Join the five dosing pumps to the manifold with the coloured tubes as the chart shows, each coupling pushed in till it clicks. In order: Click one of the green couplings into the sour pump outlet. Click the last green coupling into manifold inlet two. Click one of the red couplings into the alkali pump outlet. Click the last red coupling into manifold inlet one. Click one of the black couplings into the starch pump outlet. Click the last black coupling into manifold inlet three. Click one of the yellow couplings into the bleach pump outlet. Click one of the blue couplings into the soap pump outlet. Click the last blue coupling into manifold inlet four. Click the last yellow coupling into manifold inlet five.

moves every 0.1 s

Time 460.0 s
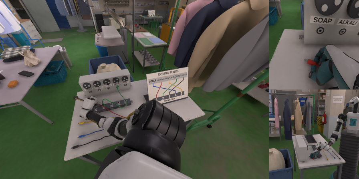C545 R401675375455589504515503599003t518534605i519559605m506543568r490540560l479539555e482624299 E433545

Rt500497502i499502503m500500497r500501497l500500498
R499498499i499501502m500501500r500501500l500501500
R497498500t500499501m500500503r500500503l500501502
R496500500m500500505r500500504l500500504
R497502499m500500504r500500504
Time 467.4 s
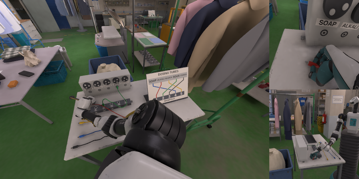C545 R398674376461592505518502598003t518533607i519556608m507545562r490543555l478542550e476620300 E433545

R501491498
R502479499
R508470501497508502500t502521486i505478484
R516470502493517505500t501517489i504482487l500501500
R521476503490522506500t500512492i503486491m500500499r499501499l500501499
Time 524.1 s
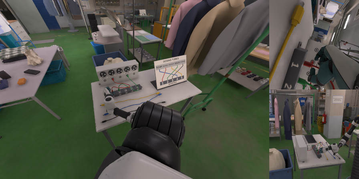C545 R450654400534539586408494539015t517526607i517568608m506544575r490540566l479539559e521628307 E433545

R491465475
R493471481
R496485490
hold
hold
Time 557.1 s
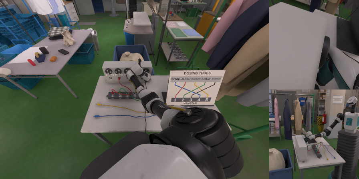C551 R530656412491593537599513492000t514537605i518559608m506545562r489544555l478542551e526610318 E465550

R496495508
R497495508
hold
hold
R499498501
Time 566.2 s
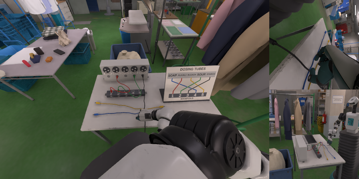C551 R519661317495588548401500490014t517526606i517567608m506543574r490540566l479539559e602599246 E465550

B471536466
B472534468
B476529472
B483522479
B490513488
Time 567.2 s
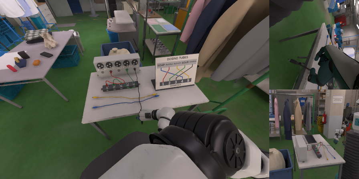C551 R520661318495588548400500490014t517526606i517567608m506543574r490540566l479539559e603598249 E465550

hold
hold
hold
hold
R500510496499496503500
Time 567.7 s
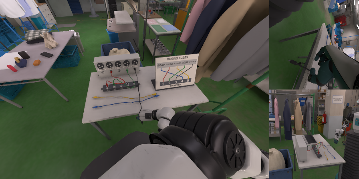C551 R520661318495588548400500490014t517526606i517567608m506543574r490540566l479539559e604598250 E465550

R501520491498492507500
R503524489498491508500
R504523490498491508500
R503522492498492507500
R502520493498492507500
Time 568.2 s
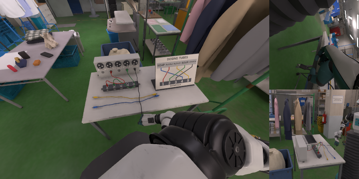C551 R521673313476587543404486476014t517526606i517567608m506543574r490540566l479539559e607593256 E465550

R500520497499494505500
R496523506
R493521510
R494510506
hold
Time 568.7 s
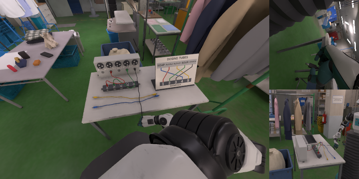C551 R520683315470586541406482471014t517526606i517567608m506543574r490540566l479539559e603600257 E465550

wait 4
R498498500
hold
hold
hold
R496503505500499501500
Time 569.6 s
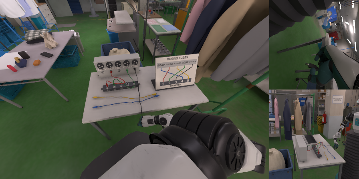C551 R520683315470586541406482471014t517526606i517567608m506543574r490540566l479539559e603600257 E465550

R494506509
R494507510
R495505508
hold
hold
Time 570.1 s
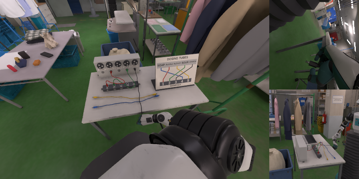C551 R518686319469586541407481470014t517526606i517567608m506543574r490540566l479539559e599605259 E465550

hold
hold
hold
hold
R499500501t500502500i500498500
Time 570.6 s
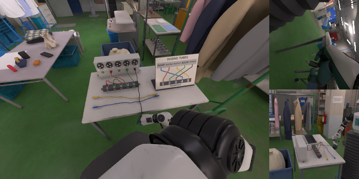C551 R518686319469586541407481470014t517526606i517567608m506543574r490540566l479539559e599605259 E465550

Rt500505500i500495500
R499500501
Ri500495500
Rt500502500i500495500
Ri500495500
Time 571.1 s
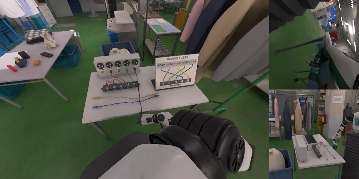C551 R518687319469586541407481470006t517531607i518561608m506543574r490540566l479539559e599605259 E465550

Rt500502500i500495500
Rt501503500i501495500
Rt501503498i501496498m500500499
Rt502512493i503488492m500500497r500501498l500500498
Rt502520487i504482486r500500497
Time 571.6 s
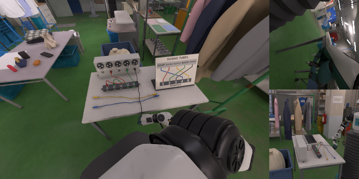C551 R518687319469586541407481470002t518533606i520557608m506543573r490540565l479539559e599605259 E465550

R498498500t503522487i503481485m500500497r500500497l501500497
R498493500t503523486i501479485m500500497r500500497
R499487500m500500497r500500497l501501498
R499480500m500500497r500500497l500500498
R498475500i505478484m500500497r500500497l500500498
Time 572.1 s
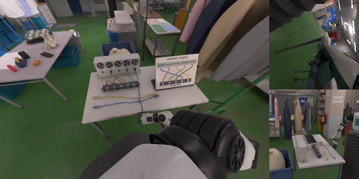C551 R518682319469586541407481470002t518534607i518557608m506544568r490540561l479540555e602601261 E465550

R498472500
R498472500m500500497r500501497l500501498
R498481500
hold
Rm500501498r500501499l500501499
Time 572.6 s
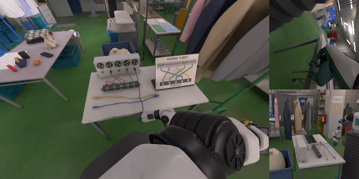C551 R518672319469586541407481470002t518534607i518557608m506544564r490541557l479541552e608591268 E465550

hold
hold
Rt502523485r499501499
hold
hold
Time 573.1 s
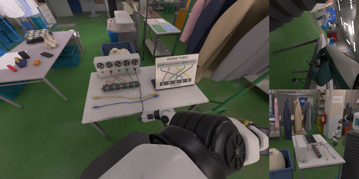C551 R518672319469586541407481470002t518534607i518557608m506545563r490542556l478542551e608591268 E465550

R498496500
R500487500500501499500
R499475501501501499500
R486466507506498500500
R472460514512495501500
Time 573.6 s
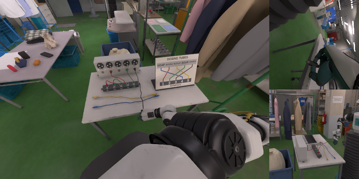C551 R517663320469585543407482469002t518534607i518557608m506545563r490542556l478542551e611584273 E465550

R465460523517497503500
R464464530519501504500
R465470537518504504500
R465476541516505504500
R464483544513506503500
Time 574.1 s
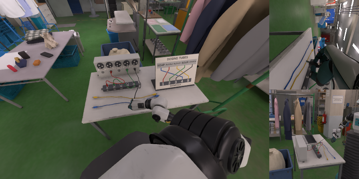C551 R499645338466566568407487466002t518534607i518557608m506545563r490542556l478542551e597608264 E465550

R463488546512507501500
R462490546511508500500
R463491543510508498500
R469493536508508496500
R474494529506507496500
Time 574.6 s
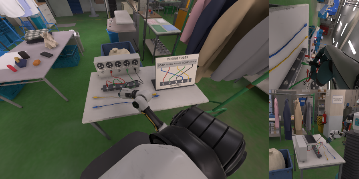C551 R482640362478552583403495477002t518534607i518557608m506545563r490542556l478542551e555632263 E465550

R480495520504505496500
R485496514503504497500
R492497507
hold
R499499499
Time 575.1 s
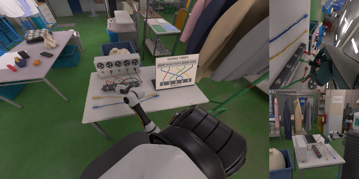C551 R476638369485549586402500483002t518534607i518557608m506545563r490542556l478542551e540634266 E465550

hold
hold
R499506503
R499513507500501499500
R499516510
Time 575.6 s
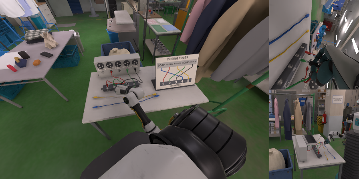C551 R476641371485549586401500483002t518534607i518557608m506545563r490542556l478542551e540634266 E465550

R498515510
R498512513
R497509516
R496507518
R495506519
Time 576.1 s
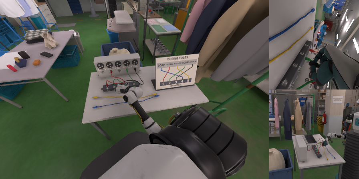C551 R475648378486549586401500484002t518534607i518557608m506545563r490542556l478542551e540633272 E465550

R495503521
R495501524t502524484i505477483r500501500l500500499
R495499526
R494499526
R494499525
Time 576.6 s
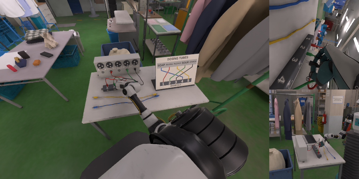C551 R472650392486549586401500484002t518534607i519557609m506545563r490543556l478542551e536631284 E465550

R495499525
R495497524
R495496521
R497496512
R499498503
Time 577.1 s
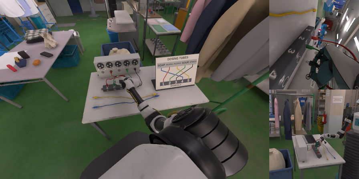C551 R470649403486549586401500484002t518534607i519557609m506545563r490543556l478542551e532627294 E465550

hold
hold
hold
hold
R501498498
hold
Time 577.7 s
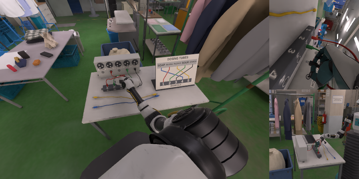C551 R470649403486549586401500484002t518534607i519557609m506545563r490543556l478542551e532627294 E465550

hold
hold
R500502499
R500507499
R500509499
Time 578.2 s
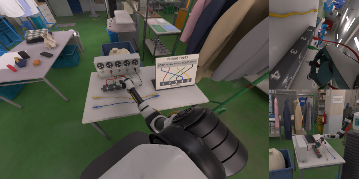C551 R471651403486549586401500484002t518534607i519557609m506545563r490543556l478542551e533627294 E465550

R500508498
R500506498
R500505499
R500505499
R499504499
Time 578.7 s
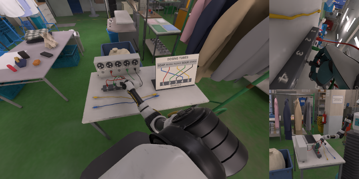C551 R471656403486549586401500484002t518534607i519557609m506545563r490543556l478542551e532627294 E465550

R500503499
R500502499
hold
R500501499
hold
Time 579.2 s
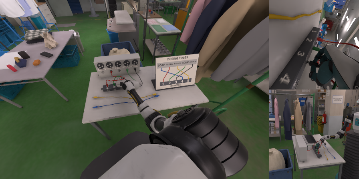C551 R471657403486549586401500484002t518534607i519557609m506545563r490543556l478542551e532627294 E465550

hold
R501503499500500502500
R503505499499500503500
R503507499499500503500
R503508498499500502500
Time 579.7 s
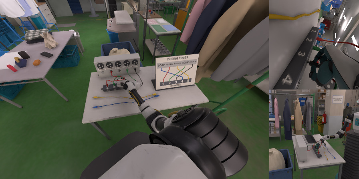C551 R471657403484548586401496484002t518534607i518557609m506545563r490543556l478542551e534627295 E465550

R503509498499500502500
R503508498
R503508498
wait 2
R503509498
R504511496
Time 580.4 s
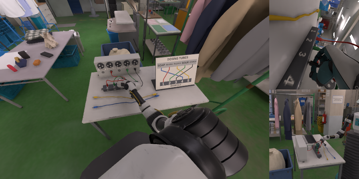C551 R472658404483548586402493484002t517535606i518558609m506545563r490543556l478542551e535627295 E465550

R505512496
R507512498499499499500
R507512500
R505512501
R502512501
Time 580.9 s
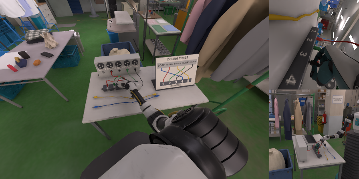C551 R472658404482547586402492483001t516536606i518559609m506545563r490543556l478542551e536627296 E465550

R499512500
R499512498
R499513496
R500512496
R503511498
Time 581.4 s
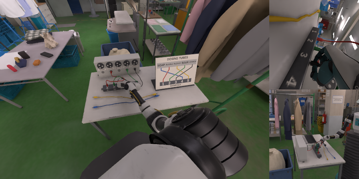C551 R471659404482547586402493483001t515536606i518559609m506545563r490543556l478542551e535627295 E465550

R504511498
R504511498
hold
hold
R504512497
R504513495
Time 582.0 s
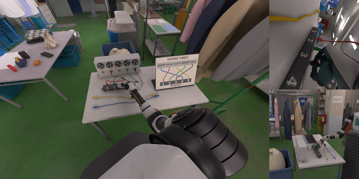C551 R472659404482547586402492483001t515536606i518559609m506545563r490543556l478542551e535627295 E465550

R503514495
R500514496
R499513498
R501511500
R503512501
